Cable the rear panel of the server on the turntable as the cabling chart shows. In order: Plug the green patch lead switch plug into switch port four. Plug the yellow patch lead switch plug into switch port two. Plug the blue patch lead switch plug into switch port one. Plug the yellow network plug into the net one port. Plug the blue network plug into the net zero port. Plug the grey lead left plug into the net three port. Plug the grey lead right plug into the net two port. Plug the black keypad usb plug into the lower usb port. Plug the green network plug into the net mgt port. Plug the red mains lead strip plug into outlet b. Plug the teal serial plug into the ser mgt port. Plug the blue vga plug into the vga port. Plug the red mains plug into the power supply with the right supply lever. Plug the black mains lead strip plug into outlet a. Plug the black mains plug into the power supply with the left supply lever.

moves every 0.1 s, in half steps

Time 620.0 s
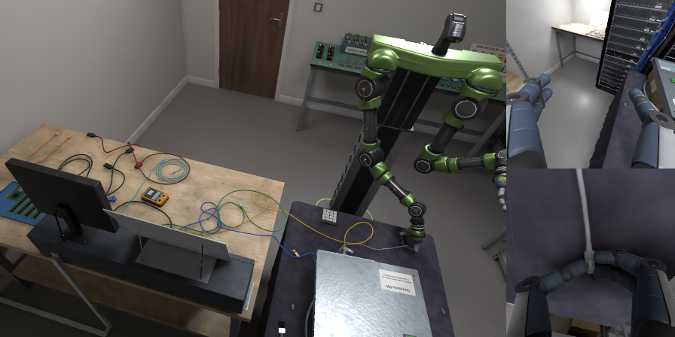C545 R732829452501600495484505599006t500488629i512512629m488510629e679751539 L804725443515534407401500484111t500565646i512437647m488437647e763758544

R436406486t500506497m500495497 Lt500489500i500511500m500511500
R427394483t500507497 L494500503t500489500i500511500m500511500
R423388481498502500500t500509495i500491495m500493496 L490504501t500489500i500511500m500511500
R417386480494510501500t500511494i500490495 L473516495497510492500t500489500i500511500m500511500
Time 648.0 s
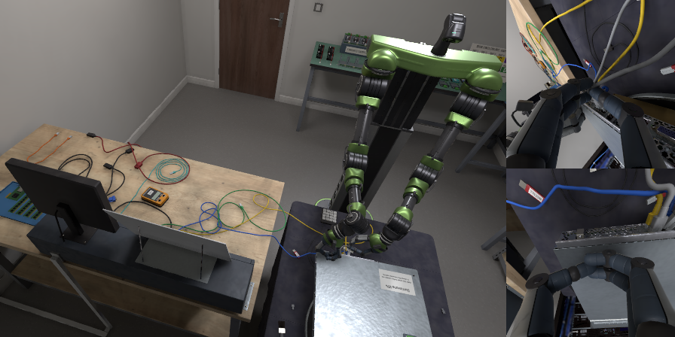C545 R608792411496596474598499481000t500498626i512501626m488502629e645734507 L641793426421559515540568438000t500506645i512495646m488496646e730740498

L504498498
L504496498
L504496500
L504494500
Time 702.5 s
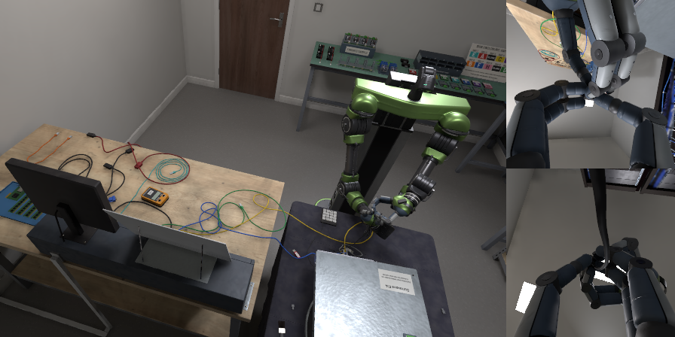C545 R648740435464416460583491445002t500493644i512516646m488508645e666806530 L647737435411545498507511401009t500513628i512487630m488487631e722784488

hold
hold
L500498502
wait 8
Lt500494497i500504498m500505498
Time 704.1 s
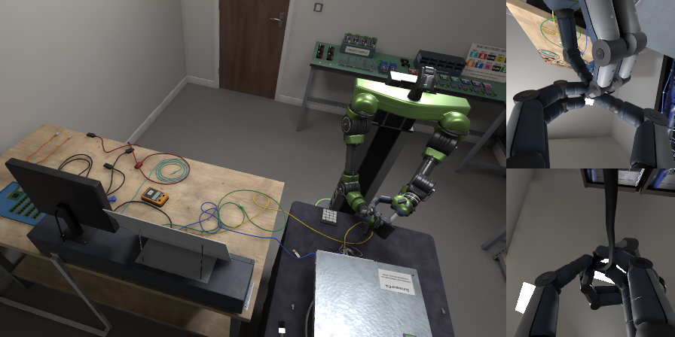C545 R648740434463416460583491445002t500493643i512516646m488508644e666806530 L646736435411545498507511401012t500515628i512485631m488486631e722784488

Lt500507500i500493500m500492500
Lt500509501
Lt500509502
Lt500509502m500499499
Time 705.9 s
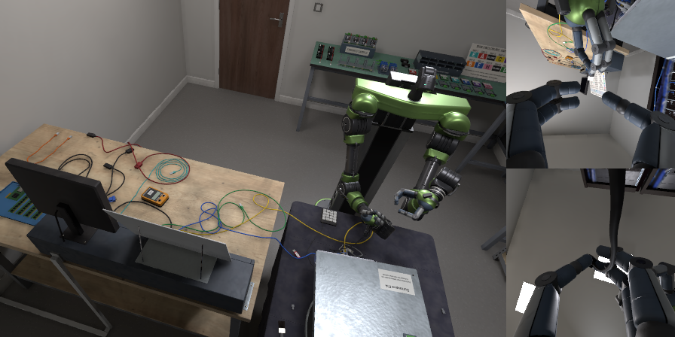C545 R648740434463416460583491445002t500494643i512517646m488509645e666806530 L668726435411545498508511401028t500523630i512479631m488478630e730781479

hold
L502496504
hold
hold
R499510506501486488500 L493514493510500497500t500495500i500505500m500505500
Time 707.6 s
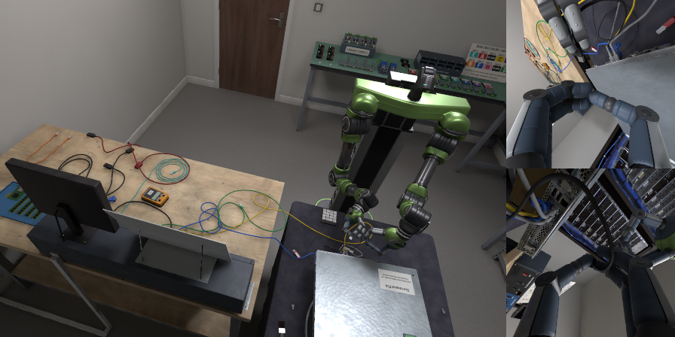C545 R639778432472491404572433485002t500494642i512517646m488509645e659814557 L642766413429568517544562435000t500506629i512494631m488494630e716764475

R535570508538454483500 L436614470505472455500t500489492i500509495m500509495
R535570494531462486500 L449600480497478460500t500492495i500507496m500506497
R530568478525470491500 L462580487494484467500t500497498i500503498m500503499
R518560464515482494500 L479552493493490479500t500501502i500500501m500499501
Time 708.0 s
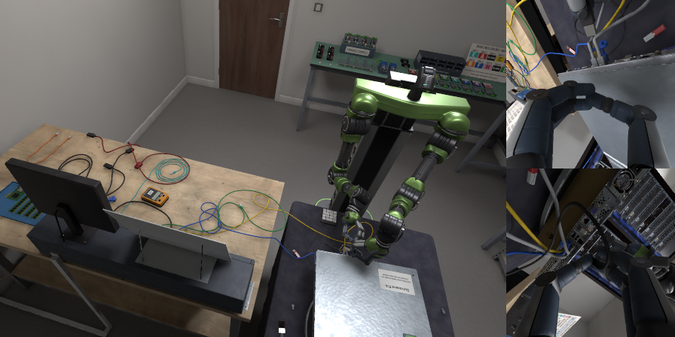C545 R644790432493511401570429488002t500494642i512517646m488509645e658814560 L633783409444582510564551443000t500503627i512497629m488497629e707754476

R507546459 L490528497t500502501i500499501
R500530468 L498522500
R500514482 L502524502
L502530504t500499500i500501499m500501500
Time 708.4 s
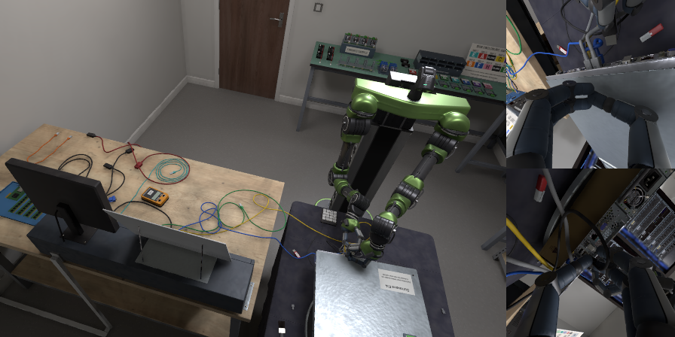C545 R644796426498514401569429488002t500494642i512517646m488509645e658814557 L632788408448585507568547444000t500505628i512496630m488495630e705753477

L502528502
L502520502
Lt500499500
Lt500495498i500505499m500504498
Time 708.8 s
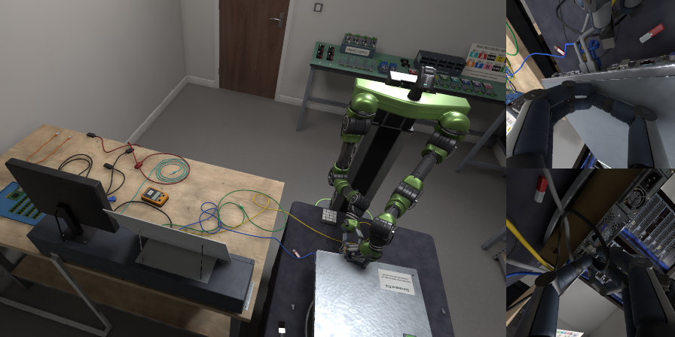C545 R645796426498514401569429488002t500494642i512517646m488509645e658814557 L632791408447585507568547443000t500504628i512495629m488496630e706754477

Lt500492495i500508497m500507496
Lt500491493i500509496m500508495
Lt500494496i500507498m500506497
Li500507498m500505497
Lt500494496i500508498m500506496
R502498500 Lt500495496i500507498m500506496
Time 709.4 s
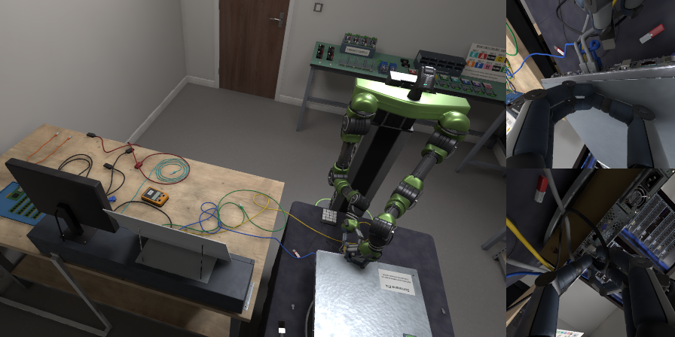C545 R645796426498514401569429488002t500494642i512517646m488509645e658814556 L632791408448585507568547444000t500501627i512496628m488497629e706753477

R504498498
Lt500494496i500508498m500506497
Lt500497498i500505499m500503498
Lt500501500i500502501m500501500
Lt500503502i500501502m500498501
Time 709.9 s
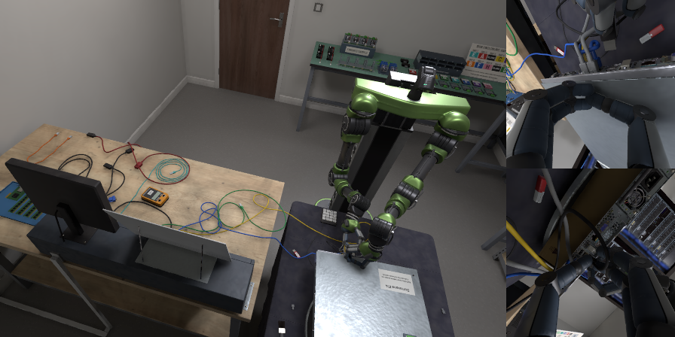C545 R645796425498514401569429488002t500494642i512517646m488509645e658814556 L632791408448585507568547444000t500503627i512495628m488496630e706753477

Lt500502501i500501502
Lt500499500i500502501m500501499
R498502496 L504510501t500495497i500506499m500505497
R495506491502498500500 L506512501t500491494i500509497m500508495
R490508485 L506514501t500492494
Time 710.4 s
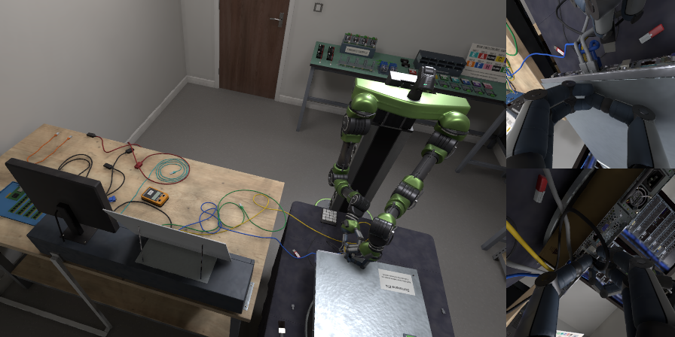C545 R644797425498515401569429488002t500494642i512517646m488509645e658814556 L632791408448585507568547444000t500501626i512495628m488497629e706754477

R490508481 Lt500493495m500507496
R492508481 Lt500494496
R492506483
R495506489
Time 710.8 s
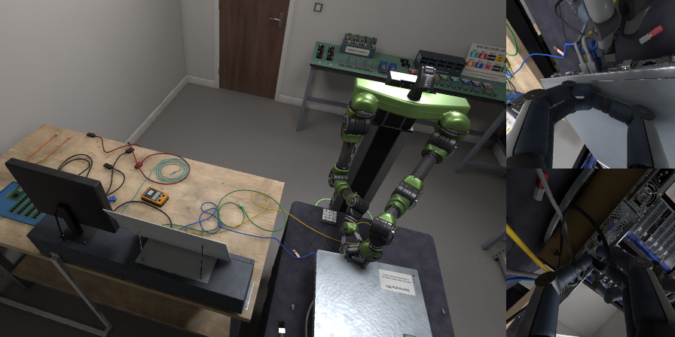C545 R643798422498515401569429488002t500494642i512517646m488509645e657813553 L632791408448585507568547444000t500501626i512496627m488497629e706754477

hold
Lt500497499i500506500m500504498
Lt500501501i500503502m500501500
Lt500504502i500501503m500498501
Li500500502
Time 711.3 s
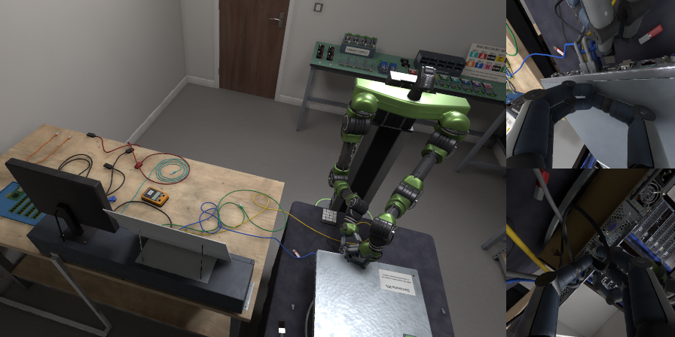C545 R642798422498515401569429488002t500494642i512517646m488509645e657813553 L632791408448585507568547444000t500503627i512495628m488496630e706754477

Li500501502
Lt500498498i500504500m500503498
Lt500494496i500508499m500507496
Lt500492495i500509498m500508496
Lm500507496
R501500496500504496500 Lt500493496i500509498
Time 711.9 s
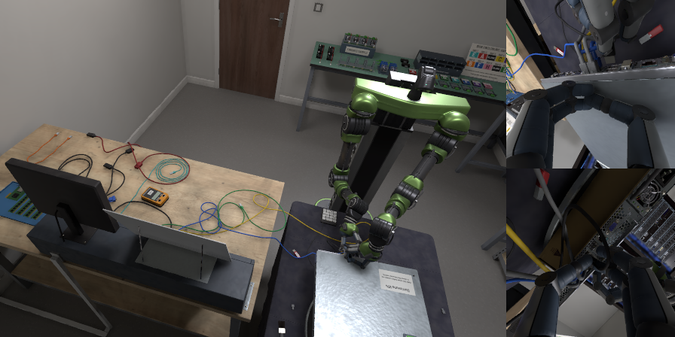C545 R642798422498515401569429488002t500494642i512517646m488509645e657813553 L632791408448585507568547444000t500501625i512495627m488497629e706754477

R501500494501510490500
R501500492500514484500
R501500492500516482500 Lt500495497i500508499
R501500492500512486500 Lm500506497
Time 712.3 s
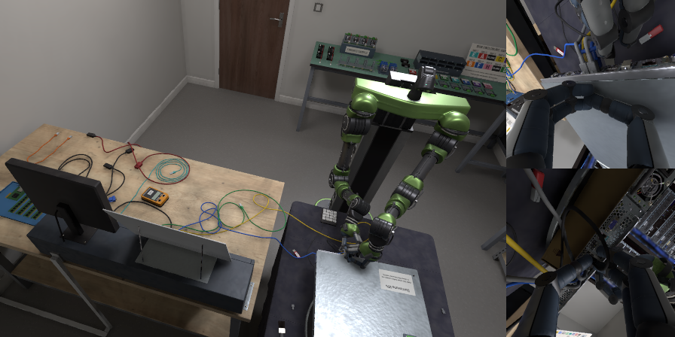C545 R642798421493515401563424484002t500494642i512517646m488509645e658813551 L632791408448585507568547444000t500500626i512495627m488497629e706754477

R501500492 Lt500496498i500507499m500504497
R501500492 Lt500501500i500503501m500501499
Lt500504502i500501502m500498500
Lm500498501
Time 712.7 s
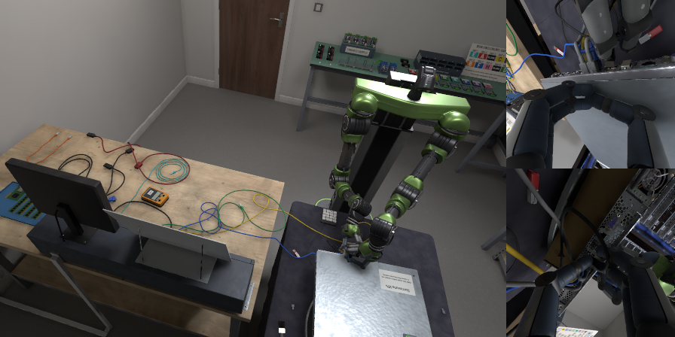C545 R642798420491516402560422482001t500494642i512517646m488509645e658812549 L632791408448585507568547444000t500502627i512495628m488496630e706754477

R501500496
Lt500500501i500502501m500501499
Lt500496497i500506500m500505497
Lt500492494i500509498m500508495
hold
Lt500493496i500509498m500507496
R504500498494498501500
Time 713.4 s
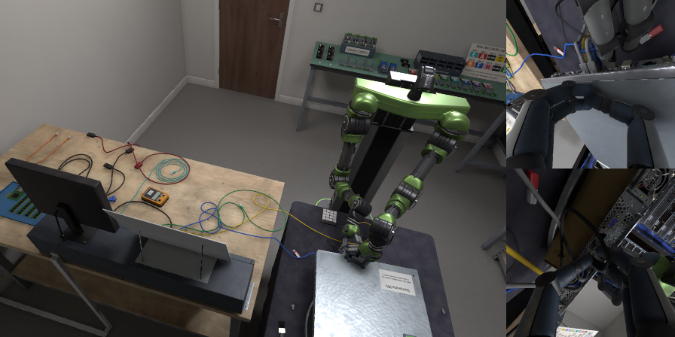C545 R642798420491516402560422482001t500494642i512517646m488509645e658812549 L632791408448585507568547444000t500500625i512496627m488497629e706754477

R506500497490496499500
R504500498484486498500 Lt500495497
R502500498481478496500 Lm500506496
R496500499483468494500 Lt500498499i500505500m500503498
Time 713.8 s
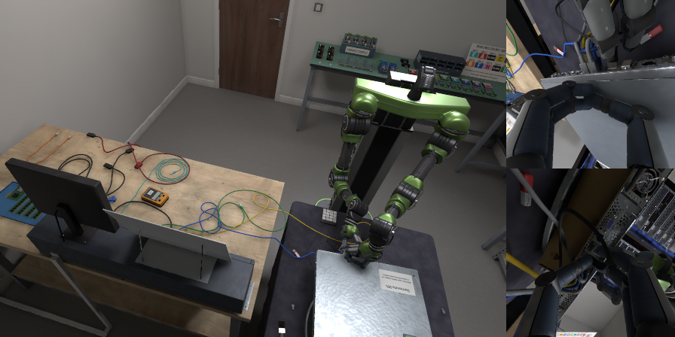C545 R643799419498509400560420492002t500494642i512517646m488509645e657813552 L632791408448585507568547444000t500500625i512496627m488497629e706754477

R494498501485464492500 Lt500502502i500502502m500499500
R492498501489462493500 Lt500504503i500500503m500498501
R492498499491464495500 Lt500503502
R492498499494466497500 Lt500503501
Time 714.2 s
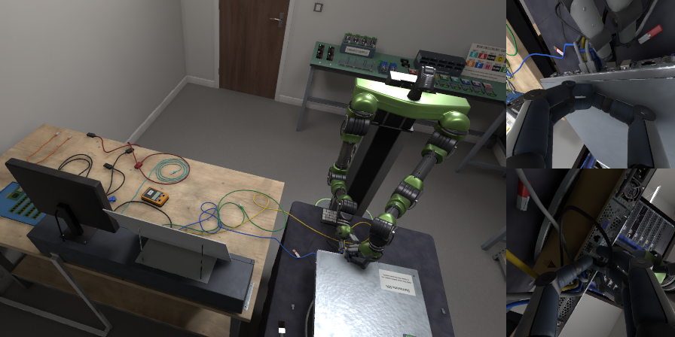C545 R642799420517504402557418507001t500494642i512517646m488509646e656814555 L632791408448585507568547444000t500502627i512495628m488495630e706754477

R494498499492470497500 Lt500501500i500502502m500501499
R496496499494478497500 Lt500496497i500505500m500505497
Lt500492495i500508498m500508495
R500496496
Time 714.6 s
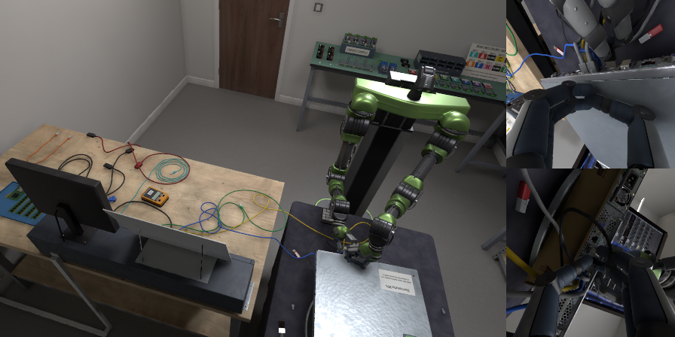C545 R641799420527501404554417514001t500495642i512517646m488510646e654813555 L632791408448585507568547444000t500501625i512495627m488497629e706754477

Lt500493496i500509498m500507496
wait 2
Lt500496498i500508499m500506497
Li500507499m500505497
Lt500500499i500504501m500502499
Lt500503502i500501502m500499500
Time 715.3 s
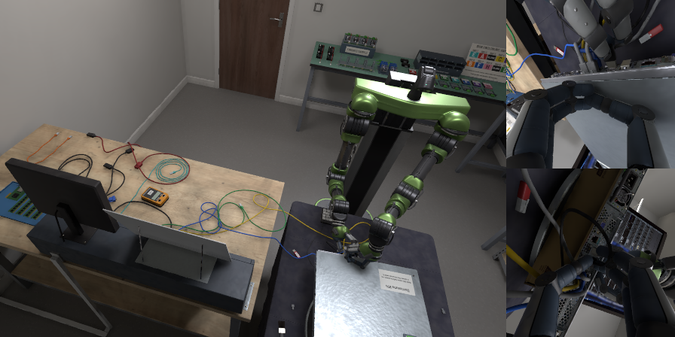C545 R641799420528501404554417515001t500495642i512517646m488510646e654813555 L632791408448585507568547444000t500501626i512496628m488497630e706754477

Lt500504502i500500502m500498500
Lm500498500
R501496496496498500500 Li500500502
R501498496488494498500 Lt500500501i500502501m500501499
R500500496481492496500 Lt500496497i500506500m500505497
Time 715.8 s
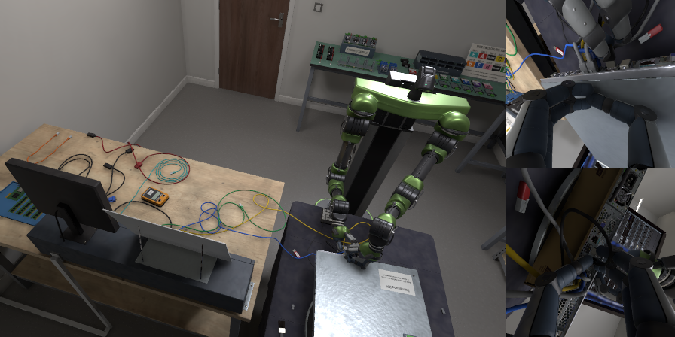C545 R641799420528500404554417516001t500495642i512517646m488510646e654813555 L632791408448585507568547444000t500503627i512495628m488495630e706754477

R500502496478492503500 Lt500492495i500509498m500508495
R499502494477494511500t500499503 L504512503
R501502494480496517500t500498505
R501504496484498516500t500498506 Lm500507496
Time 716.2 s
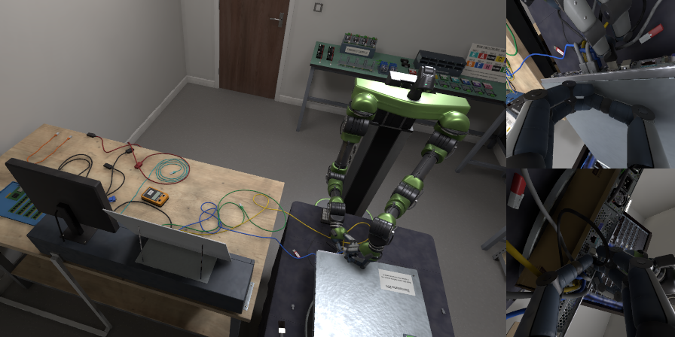C545 R641799420532491406556421526002t500494644i512516646m488509646e655814558 L632791408448585507568547443000t500500625i512496628m488497629e706754477

R501502494487500512500t500497505 Lt500495497m500506496
R501500492493500507500
Rt500499501
Lt500498499i500505500m500503498
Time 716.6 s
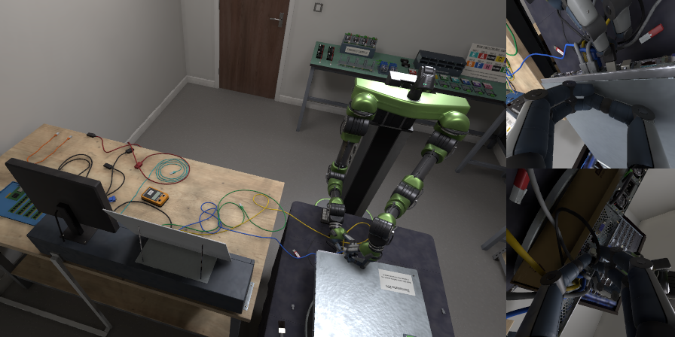C545 R641800421532488406559425530002t500493648i512516646m488508646e655814559 L632791408448585507568547443000t500500625i512496628m488497629e706754477

Lt500502501i500502501m500499500
Lt500504503i500500503m500498501
Lt500503502i500500502
hold
R501496494
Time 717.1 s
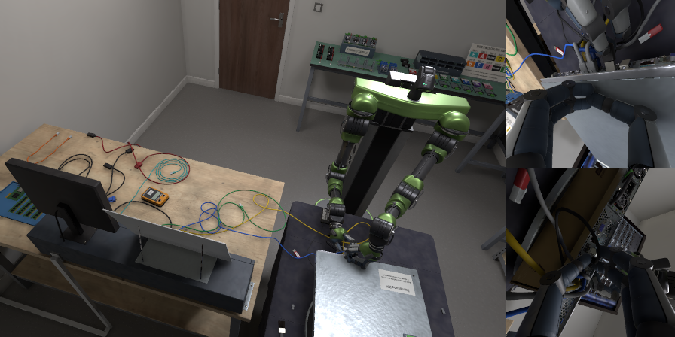C545 R641800421532488406560425530003t500493647i512516646m488508646e655814559 L632791408448585507568547443000t500503627i512495628m488495630e706754477

R502496498
R504496501
R504498503 Lt500499500i500502501m500501499
R505500507 Lt500496497i500506499m500505497
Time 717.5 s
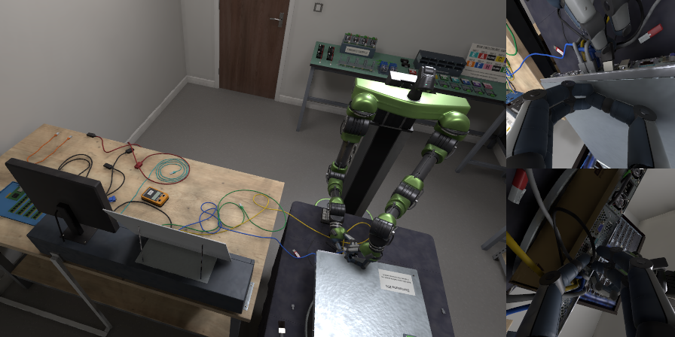C545 R641799421532488406560425530004t500491648i512516646m488507645e655814560 L632791408448585507568547444000t500502627i512495628m488496630e706754477

R503500508 Lt500492494i500509497m500508495
Lt500493495
Li500509498
Lt500494497i500509498
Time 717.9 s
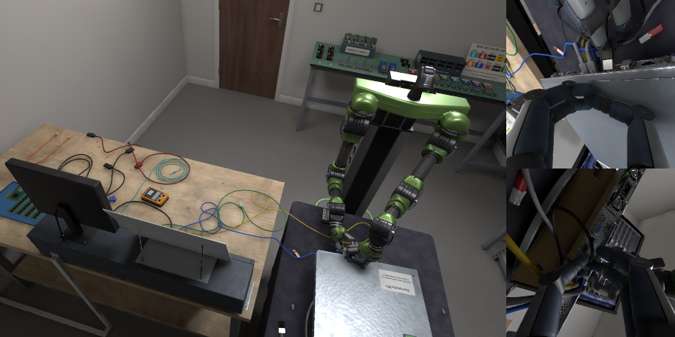C545 R642799422532487406559426530005t500489649i512516646m488505645e656814561 L632791408448585507568547444000t500500625i512496627m488497629e706754477

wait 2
Lt500496497i500507499m500505497
Lt500500499i500504501m500502499
Lt500503502i500501502m500499500
Lt500504503i500500503m500498501
Lt500503502
Rt500504494i500498500m500493495
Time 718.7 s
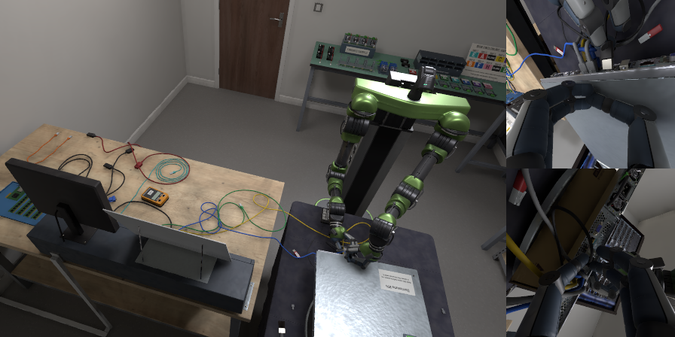C545 R642799422532487406559426530005t500489649i512516646m488505645e656814561 L632791408448585507568547444000t500503627i512495628m488495630e706754477

Rt500501495m500490493
Rt500500494m500488492 Lt500499500i500502501m500501499
Rt500506492m500485490 Lt500496497i500506499m500505497
Rt500510493m500483489 Lt500492494i500509497m500508494
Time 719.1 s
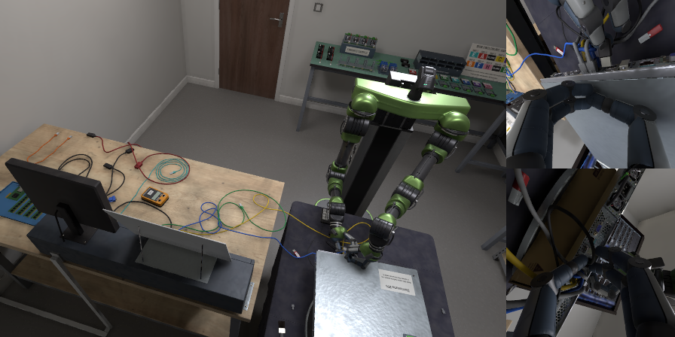C545 R642799422532487406560426530004t500487643i512515646m488503642e656814561 L632791408448585507568547444000t500502626i512495628m488496630e706754477

Rt500513495m500482490 Lt500493495m500507495
hold
Lt500494497i500509498m500507496
R500500502
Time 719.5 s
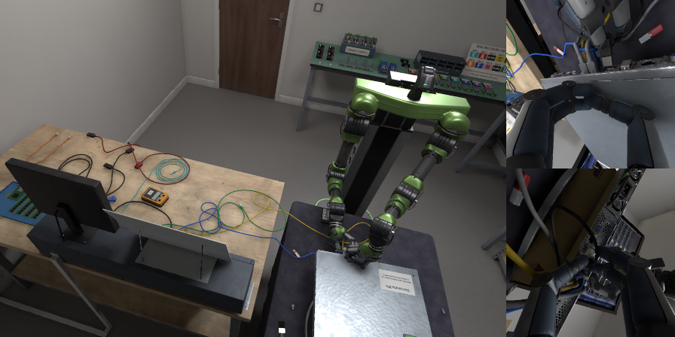C545 R642800422532487406559426530003t500489643i512515646m488504642e656814561 L632791408448585507568547444000t500500625i512496627m488497629e706754477

hold
Lt500499499i500505500m500503498
Lt500503502i500502502m500499500
Lt500504503i500500503m500498501
Lt500503502
hold
R500498500504500498500 Lt500502501
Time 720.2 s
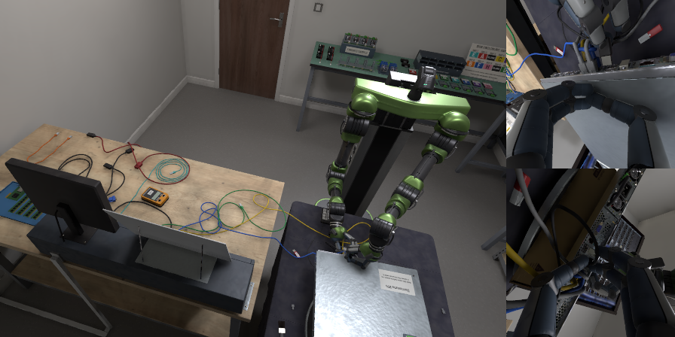C545 R642800422532487406560426530003t500489643i512515646m488504642e656814561 L632791408448585507568547444000t500503627i512495628m488495630e706754477

R502496500511504495500 Li500501502
R502494500519506490500
R504492500527508487500
R504490498532510484500
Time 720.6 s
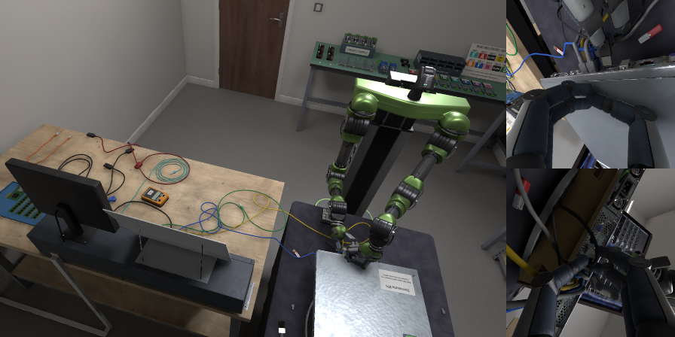C545 R642799422529494405557421523003t500489643i512515646m488504642e655814559 L632791408448585507568547444000t500503627i512495628m488495630e706754477

R506490497534512482500 Lt500498499i500504501m500503498
R504490498536512481500 Lt500493496i500507499m500506496
R506490497536512481500 Lt500492495i500509498m500508495
R505490495534512482500
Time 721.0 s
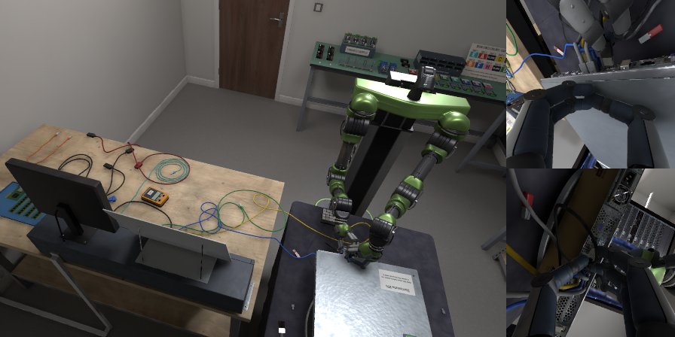C545 R642798421523509403549413503003t500489643i512515646m488504642e654813553 L632791408448585507568547444000t500500625i512496628m488497629e706754477

R505490495528510484500
R503492496521506489500 Lt500495497m500506496
Li500507499
hold
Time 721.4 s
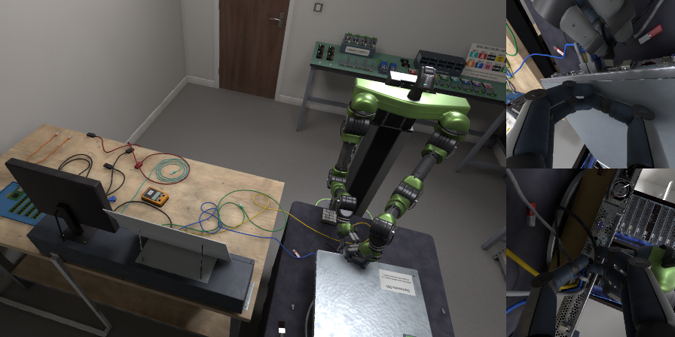C545 R642797421520520404543410491003t500489643i512515646m488504642e653812547 L632791408448585507568547444000t500500625i512496627m488497629e706754477

Lt500499499i500504500m500503498
Lt500502502i500502502m500499500
Lt500504503i500500503m500498501
Lt500503502
R502498500504502500500
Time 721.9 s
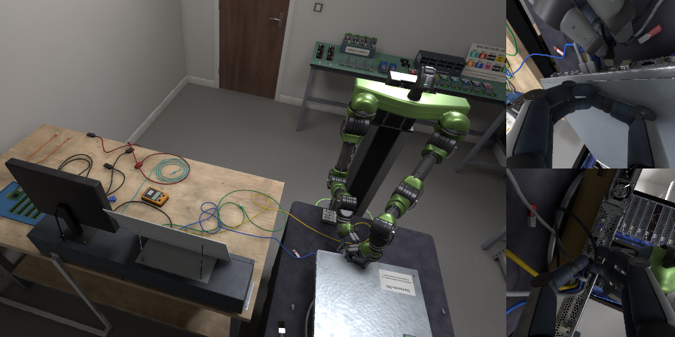C545 R643797421520521404542410489003t500489643i512515646m488504642e653812546 L632791408448585507568547444000t500503627i512495628m488496630e706754477

R502496498514504498500 Lt500502501
R503496496518504496500 Lt500498499i500503501m500503498
R503496494516502496500 Lt500494496i500507499m500506496
R501498494 Lt500492495i500508498m500508495
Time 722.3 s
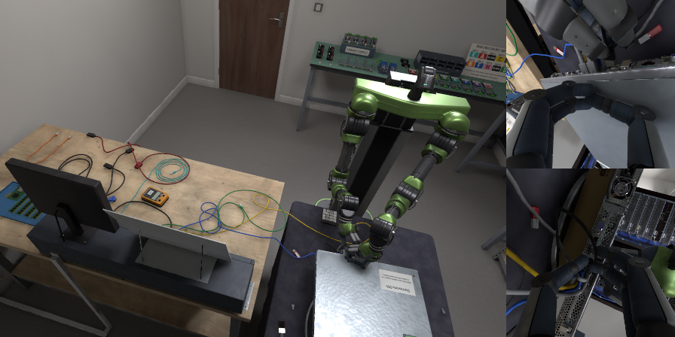C545 R643797420519528406541411481003t500489643i512515646m488504642e653811542 L632791408448585507568547444000t500501625i512496627m488497630e706754477

R501498494506500499500
hold
Li500508499
hold
hold
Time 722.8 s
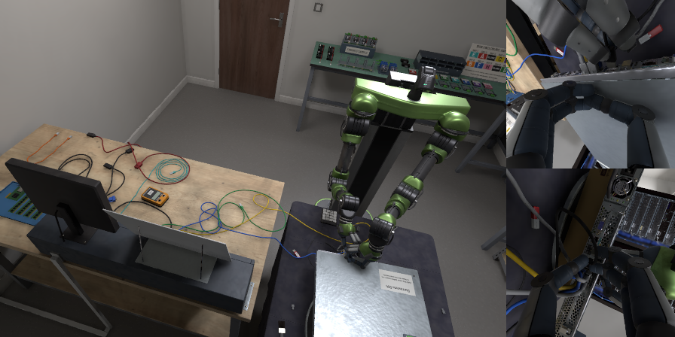C545 R643797420519530407540411480003t500489643i512515646m488504642e652810540 L632791408448585507568547444000t500501626i512496627m488497630e706754477

Lt500497498i500506499m500504497
Lt500500501i500503501m500501499
Lt500504503i500500503m500498501
Li500499503
hold
R502498500496496500500 Lt500502501
R502498500494492499500 Lt500498499i500503501m500503498
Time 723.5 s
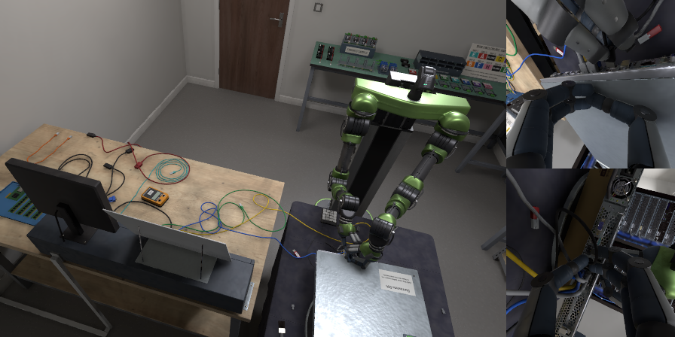C545 R643797419520529406541411481003t500489643i512515646m488503642e652810540 L632791408448585507568547444000t500503627i512495627m488496630e706754477

R500498500490484499500 Lt500494496i500507499m500506496
R496500500488474498500m500496499 Lt500493495i500508498m500507495
R494500501485466496500m500494499
R492500501487462494500m500491498 Lm500506496
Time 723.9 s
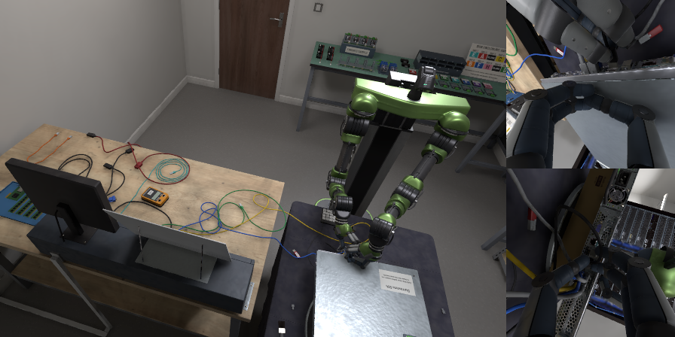C545 R642797420533523408541409492003t500490643i512515646m488506644e651810542 L632791408448585507568547444000t500501625i512496627m488497629e706754477

R490500501489462493500m500485494 Lt500494497i500508499m500507496
R490498499491464495500m500482491
R490498497496470497500m500480488
R492498497496478499500 Lt500495498i500507499m500505497
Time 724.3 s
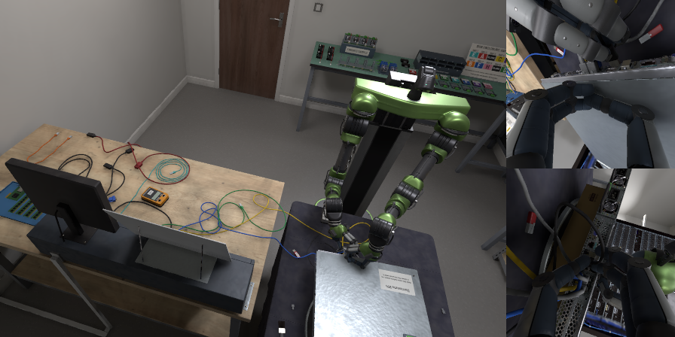C545 R641797420550518415538408503002t500491642i512515646m488506644e647810541 L632791408448585507568547443000t500500625i512496628m488497629e706754477

R496498497498486500500 Lt500496498i500507499
Lt500497498i500506499m500504497
Lt500498499i500506500m500504498
R499498494 Li500506499
Lm500503498
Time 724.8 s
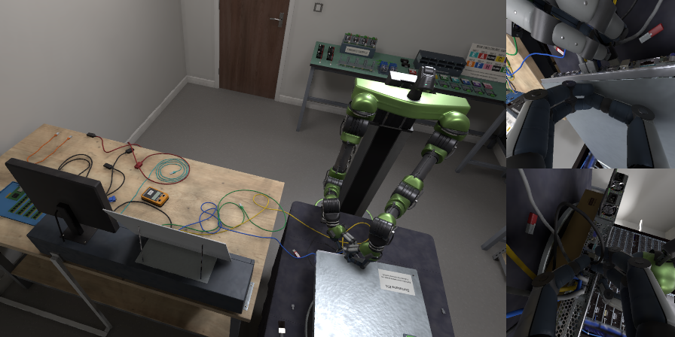C545 R641797421553518417538408505002t500491642i512515646m488506644e646809539 L632791408447585507568547444000t500501626i512496628m488497630e706754477

Lt500501501i500503501m500501499
Lt500504502i500501502m500499500
Li500500502m500498500
Lm500499500
Li500501502
R500498496
R502498500 Lt500499500i500503501m500502499
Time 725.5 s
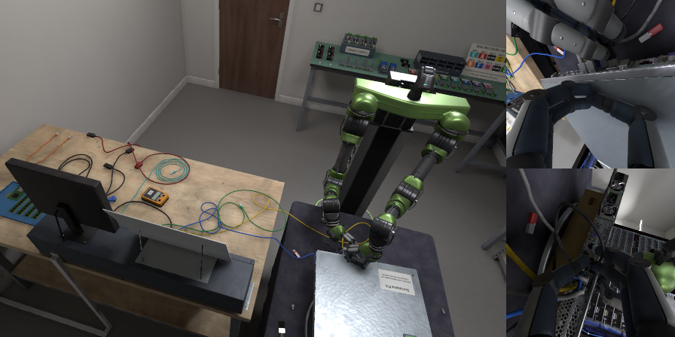C545 R641797421553518417538408505002t500491642i512515646m488506644e646809539 L632791408447585507568547444000t500503627i512494629m488495631e706754477

R502498504500504502500 Lt500495497i500507499m500505497
R505500505500512502500 Lt500492494i500510497m500508495
R507502505502524504500 Lt500492495m500508495
R509504505503534506500 Lt500494497i500509498m500506496
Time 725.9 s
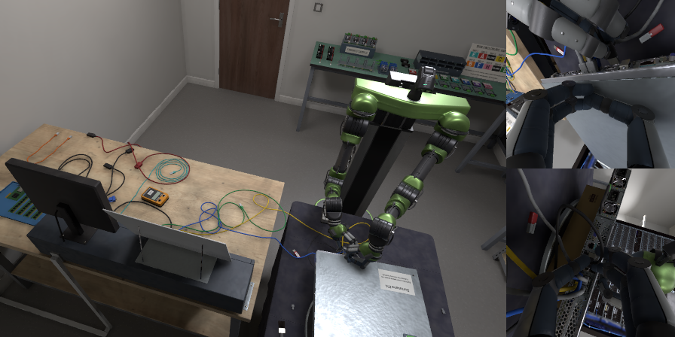C545 R641797421547519414539408501002t500491643i512515646m488505644e648810541 L632791408448585507568547444000t500500626i512495628m488497630e706754477

R510504503505540507500 Lt500496498i500508498
R512504501503542508500 Lt500497499i500506499m500504497
R510502499503540506500 Lt500498499
R508502499502534504500 Li500505500m500503498
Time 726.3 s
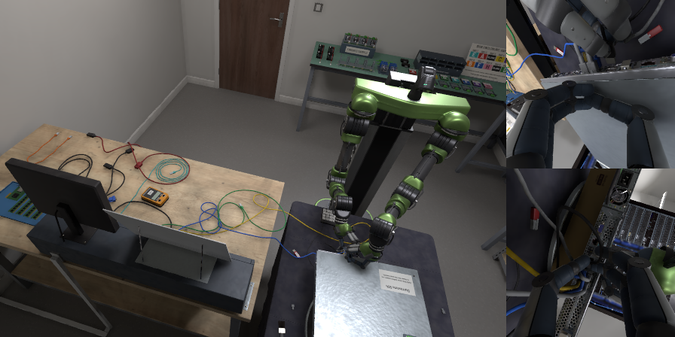C545 R642798421526522406542410490002t500491643i512515646m488505644e652811545 L632791408448585507568547444000t500501626i512496628m488497630e706754477

R506500499502524504500 Lt500501500i500502501m500501499
Lt500504502i500500503m500499500
Lm500499500
R502500502500502500500
